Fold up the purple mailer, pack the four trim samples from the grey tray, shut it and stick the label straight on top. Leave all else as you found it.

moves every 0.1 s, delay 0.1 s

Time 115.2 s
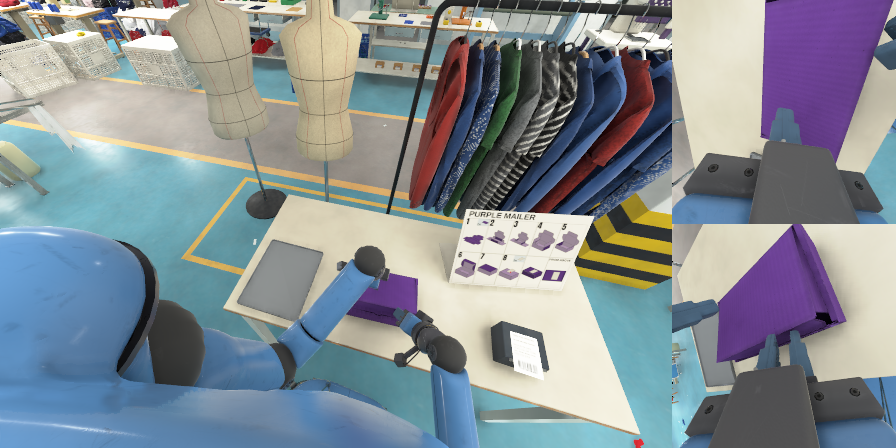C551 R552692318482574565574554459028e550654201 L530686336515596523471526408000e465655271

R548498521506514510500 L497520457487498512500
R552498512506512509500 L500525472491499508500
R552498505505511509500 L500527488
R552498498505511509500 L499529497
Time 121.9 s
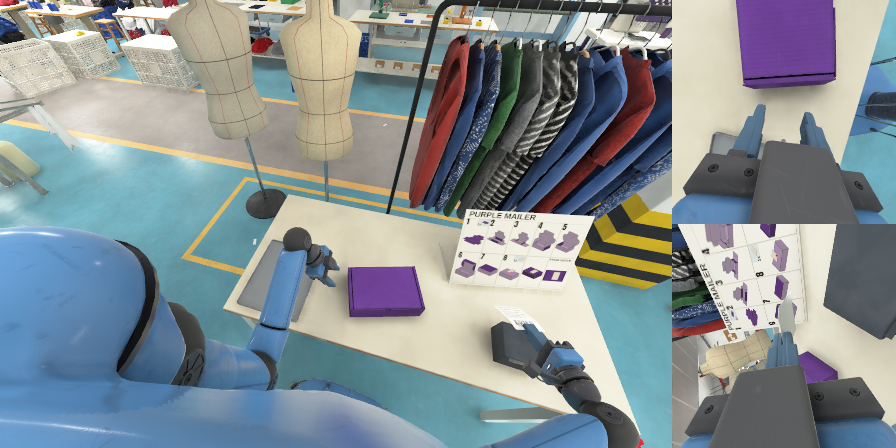C551 R628674304506545589497589455000e550656222 L498688341541591504487510401048e453656263

R468488539499498500500 L504499490501488500500
R466490537499498500500
R462492535498499501500
R459494533497499501500
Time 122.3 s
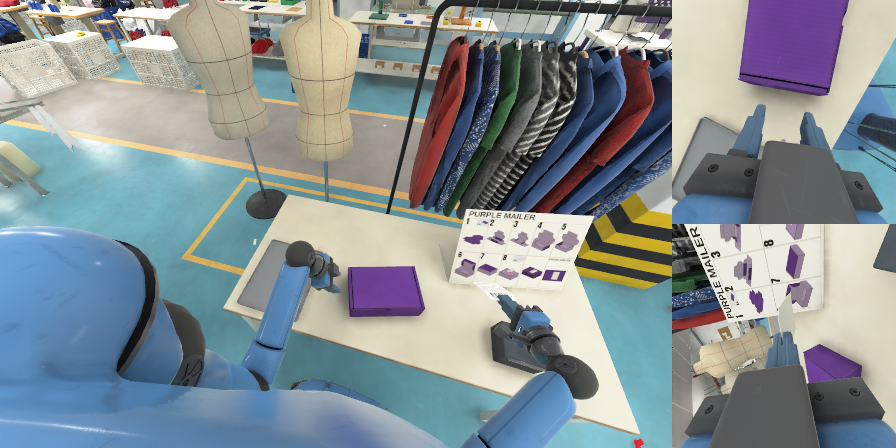C551 R613669322505548588498588452000e550656221 L499688338540591511502511401048e451657259

R456497529498498500500
R454499525498498500500
R453501520497498501500
R451504517497498501500
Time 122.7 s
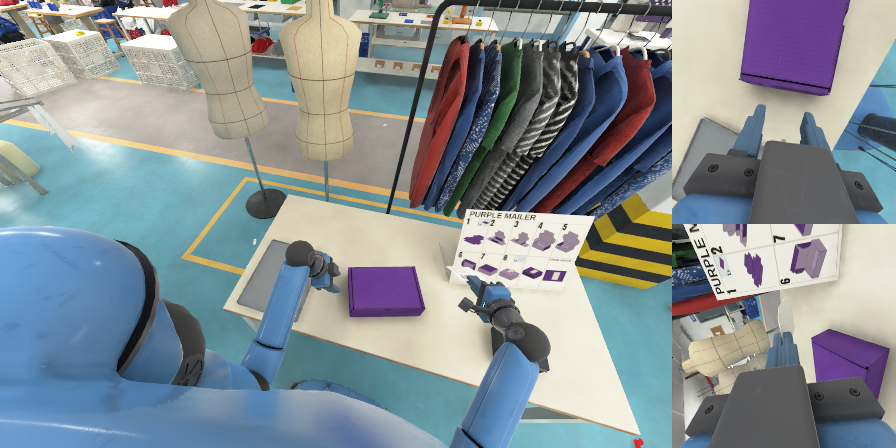C551 R594667334503552585499585448000e550656218 L499688338540591511502511401048e451657258

R450507513498498500500
R449509509498498500500
R449511504497498501500
R449513501497498501500 L500500500
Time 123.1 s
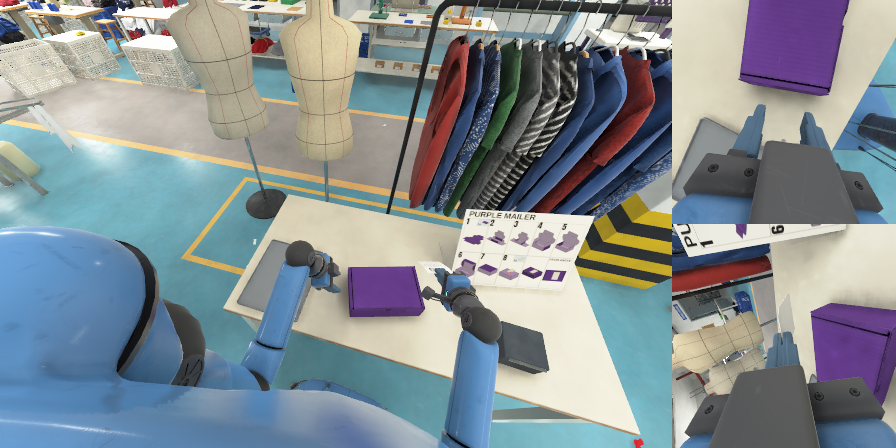C551 R572670339501555583500583445000e551656214 L499688338540591511502511401048e451657258

R449514498498499500500
R450515497498499500500
R453515496497498501500
R460513496
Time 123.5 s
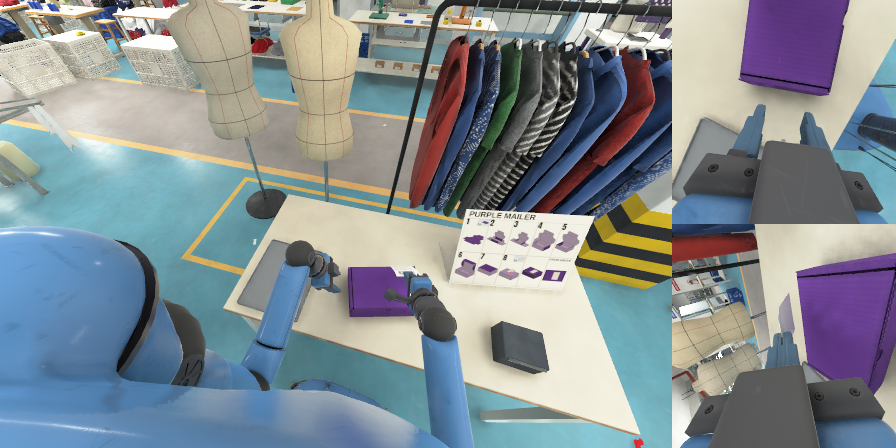C551 R550677339500559581501581441000e554656212 L499688338540591511502511401048e451657259

R476508498499499500500
R492503499499499500500
hold
hold
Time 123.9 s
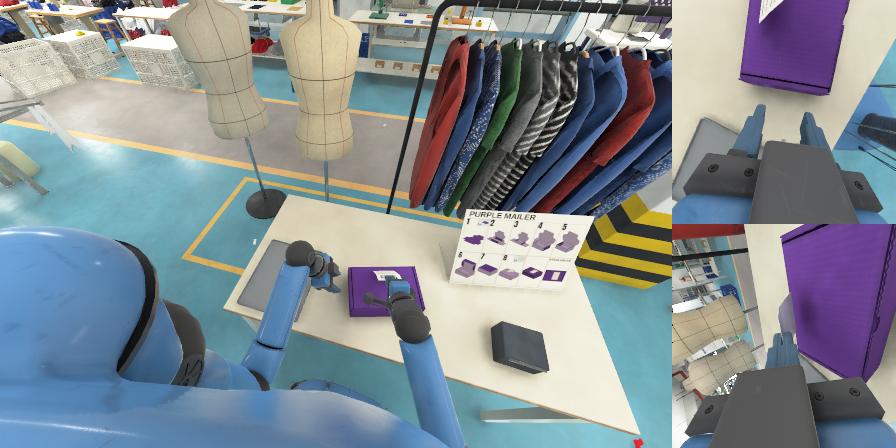C551 R541680338499560580501580440000e555656213 L499688338540591511502511401048e451657258

hold
hold
R500512500
R501523499 L502500501499500500496
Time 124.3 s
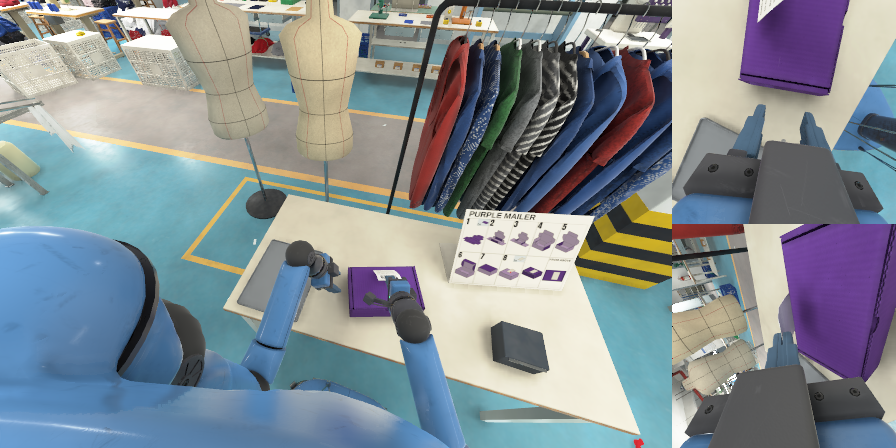C551 R541680338499560580501580440000e555656213 L499688338540591511502511401048e451657259

R501525494 L514503505499500504500
R501522490 L528506509499499508500
R501520489 L537508511498499511500
R501520489 L540508513497499512500
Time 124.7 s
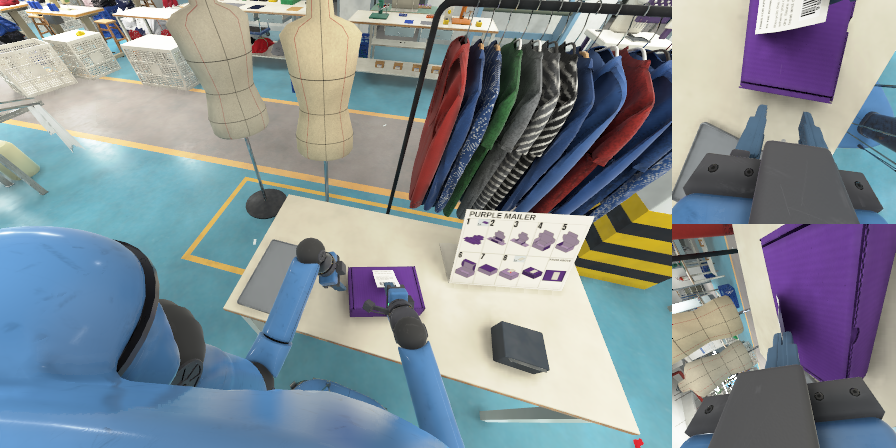C551 R541691335499560580501580440000e556655209 L508690341533594509502509400044e456656268

R500519492 L541508514498499512500
R500517494 L541508513498499511500
R500510497 L540510511498499511500
L540512509498499511500
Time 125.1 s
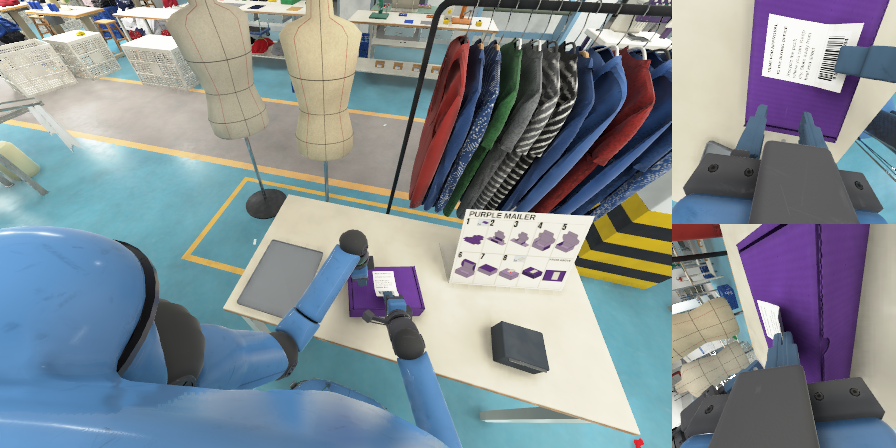C551 R541698331499560580501580440000e556655206 L526694347515599506502506400044e471651283

L536515505498499510500
L529516502498500508500
L517513500499500504500
L505509500
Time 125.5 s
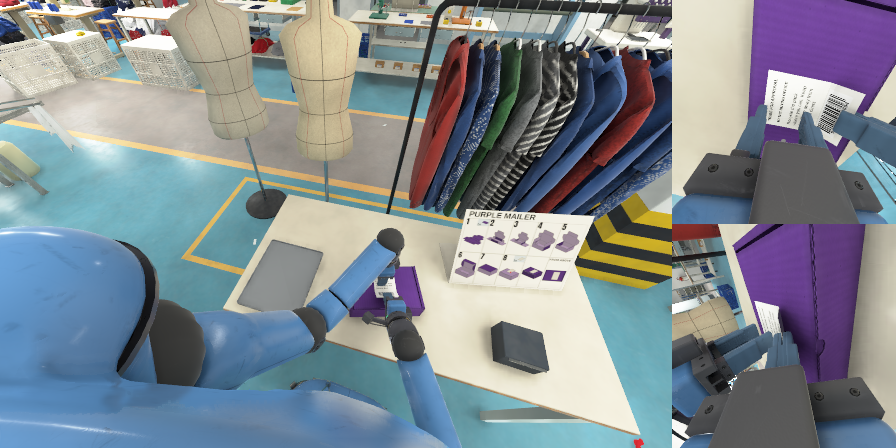C551 R541699331499560580501580440000e556655206 L540701349500600503502503400044e483645291

L499507500
R499500500499500500514 L499507500
R500499500500500500512
R500499500 L499506500
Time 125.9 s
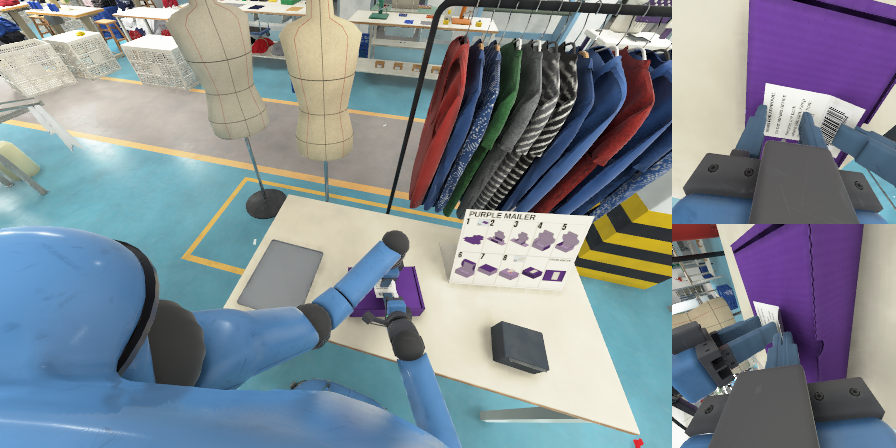C551 R542699332499561580501580439000e556655207 L541702349500600503502503400044e484645291

hold
hold
hold
R500498498
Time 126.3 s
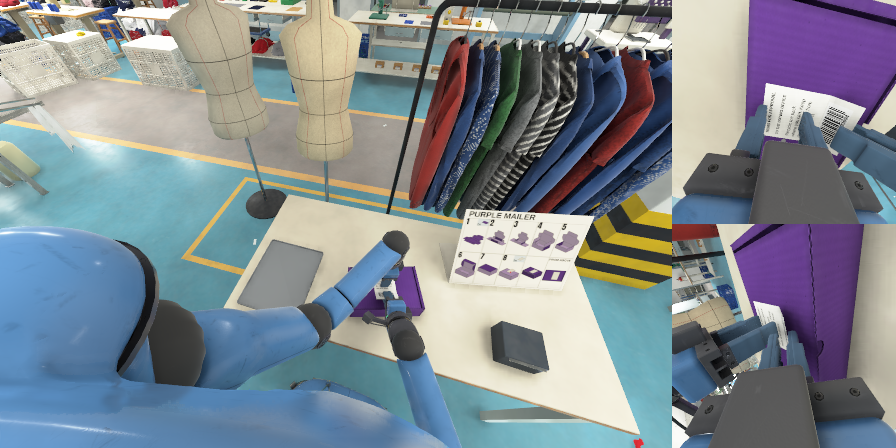C551 R541699332498560580501580440012e556655207 L541702349500600503502503400044e484645291

R501495488
R503492476499500500540
R512490472498500500540
R522488474497500500540 L499504500
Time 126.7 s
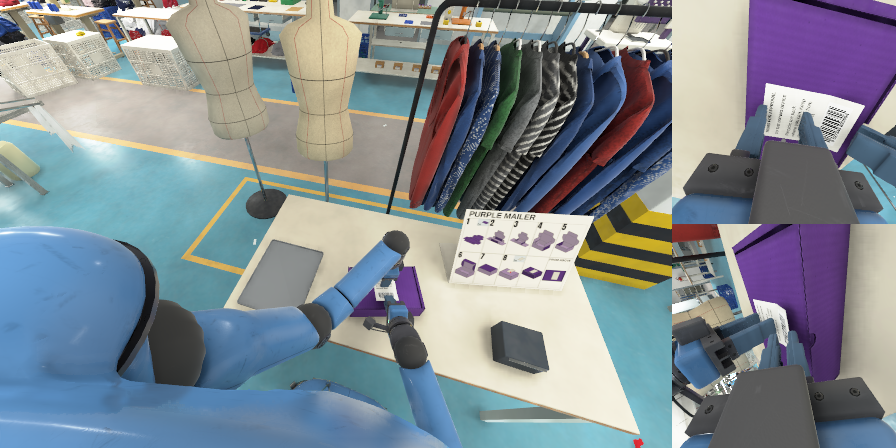C551 R542696324498561579501579439012e558653198 L541702349500600503502503400044e484645291

R534486479495500500540 L499496500
R541486482494500500532 L499489498
R543485482494500500500 L499492490
R543484481494500499500 L499501482
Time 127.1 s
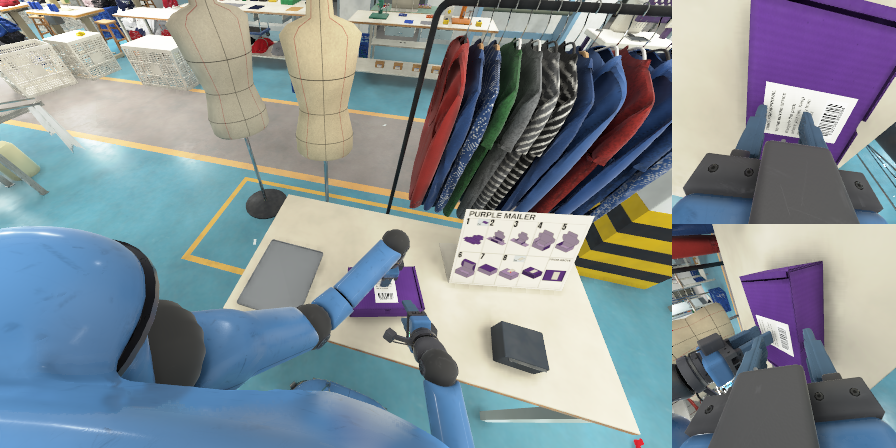C551 R557690314498567575501575433052e547650191 L540700348500600503503503400044e482646289

R540486482495500499500 L500506486
R534488485496500500500 L500507494
R521493492497500500500 L500508500
L500507501
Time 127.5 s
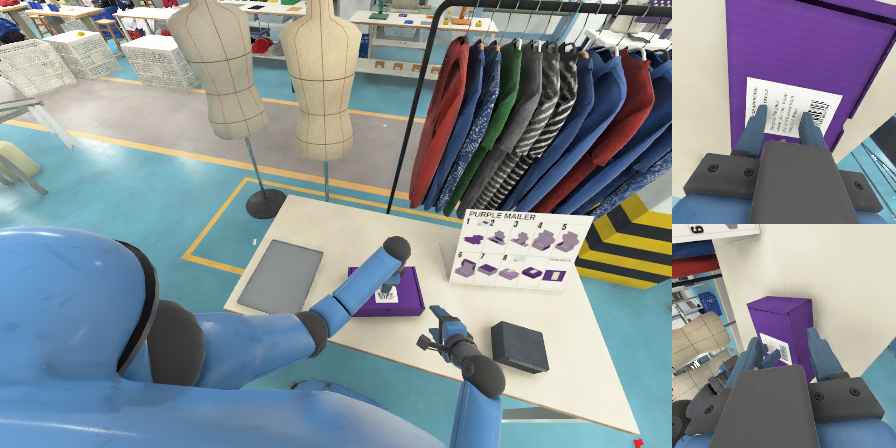C551 R573684307498571570501570429060e539651196 L541702343500600503503503400044e482647287

R502501501 L500496501
L500489499
L501492489
L501501480
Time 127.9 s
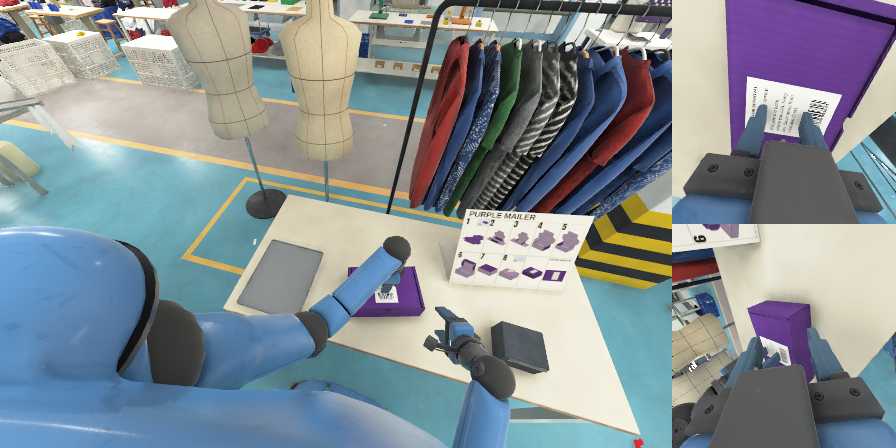C551 R574684307498572570502570428060e538651195 L540700342500600503503503400044e481648286

L500507484
L500507494
L500508499
L500506501
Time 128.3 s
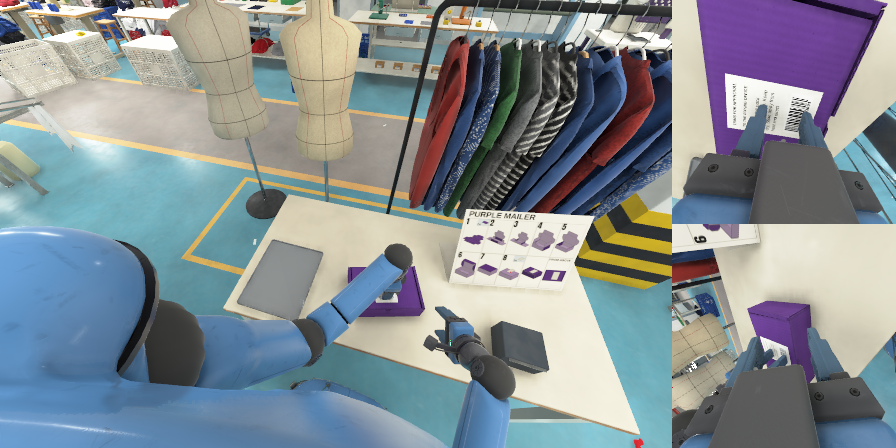C551 R574684307498572570502570428060e539651196 L541703337500600503503503400044e480649284

L500496501
L498487501500500500516
R500500500 L487483500501500496500
L475485499502501491540
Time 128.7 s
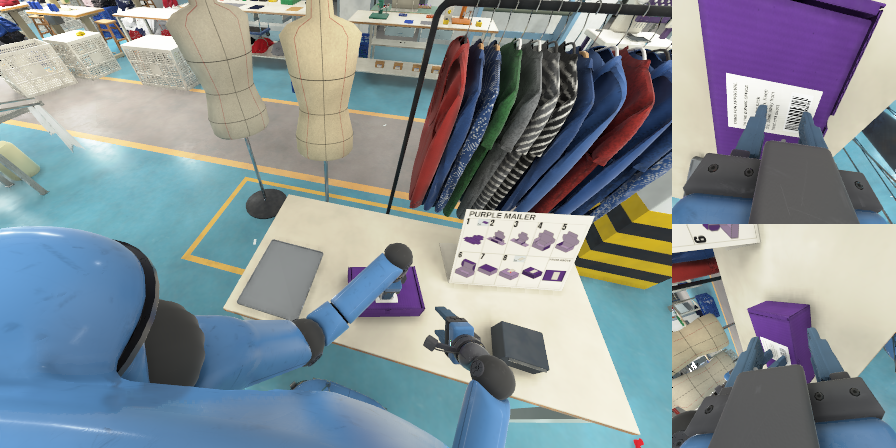C551 R574684307498572570501570428060e538651195 L540699337501600503502503400044e477650282

L465486499503501488540
L460486499503501488529
L458488501502501488500
L459490503502501488500
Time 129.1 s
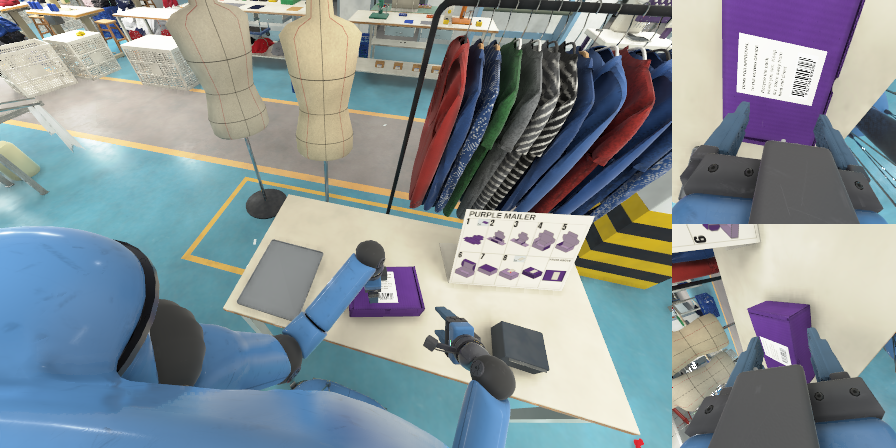C551 R574684307498572570502570428060e539651196 L524693337519598507502507400094e462655272

L459492503502501489500
L460492502502501490500
L462492502502500491500
L468493502501500492500
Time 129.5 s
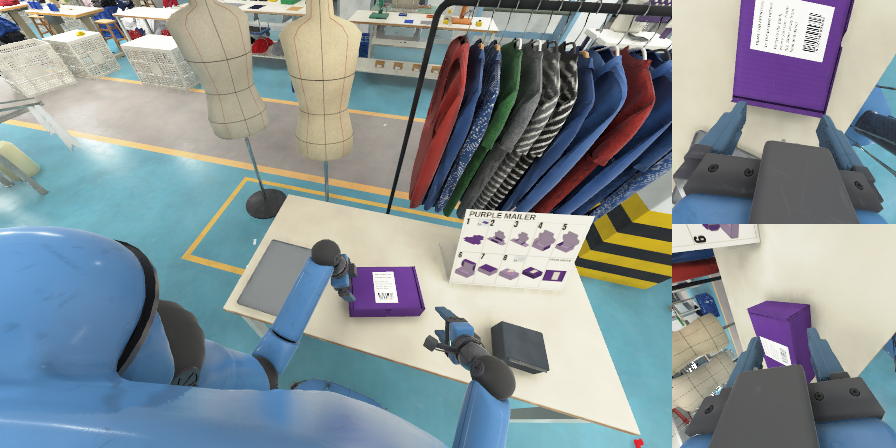C551 R574684307498572570501570428060e538651195 L506689338535593509502509400094e452657261

L481497501
L494500500500500499500
hold
L501500501
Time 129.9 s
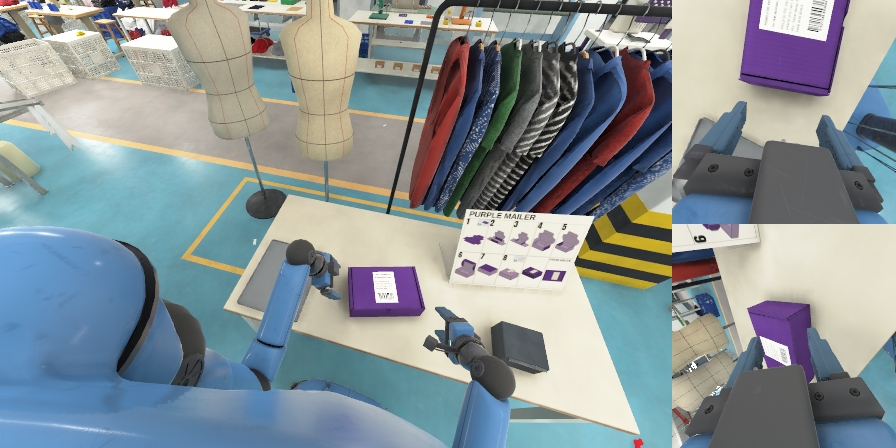C551 R574684307498572570502570428060e539651196 L499688338541591510502510401094e452657259

hold
hold
L499500500
hold
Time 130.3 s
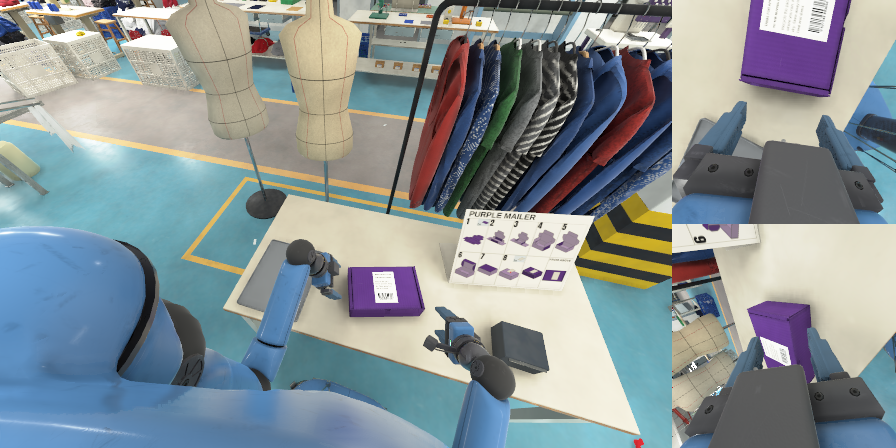C551 R574684307498572570501570428060e539651195 L499688339540591510502510401094e452657260

L499500500
hold
hold
hold
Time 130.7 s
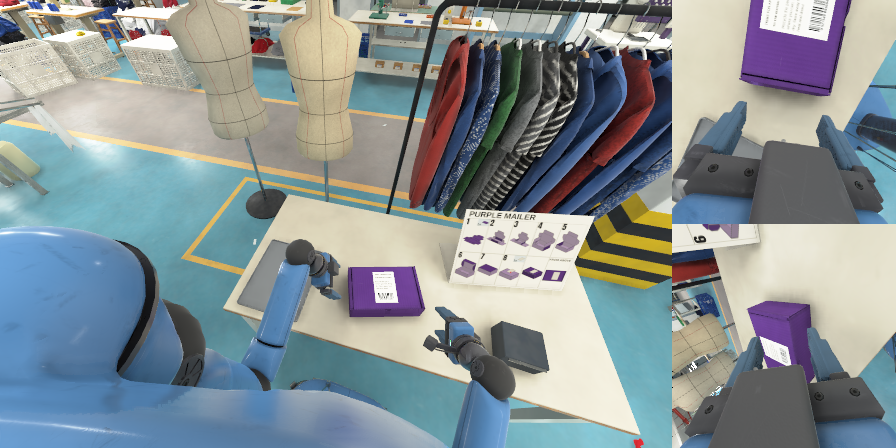C551 R574684307498572570501570428060e538651195 L499688339540591510502510401094e451657259

hold
hold
hold
hold
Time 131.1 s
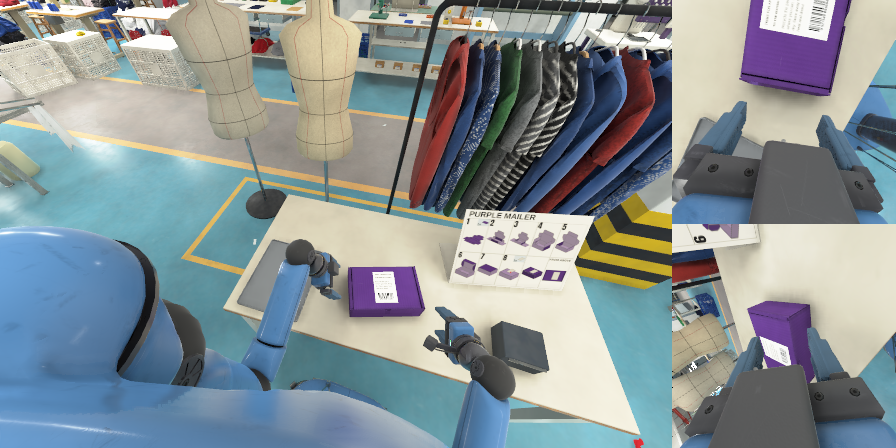C551 R574684307498572570501570428060e539651195 L499688339540591510502510401094e452657259

hold
hold
hold
hold
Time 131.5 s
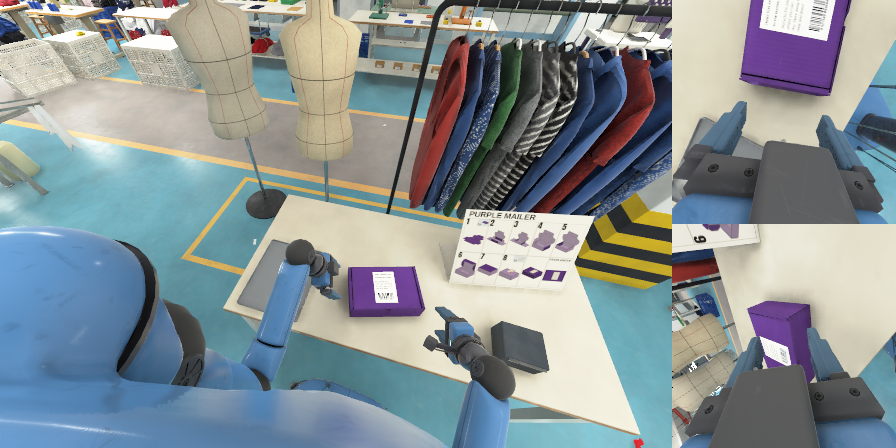C551 R574684307498572570501570428060e539651195 L499688339540591510502510401094e452657259

done
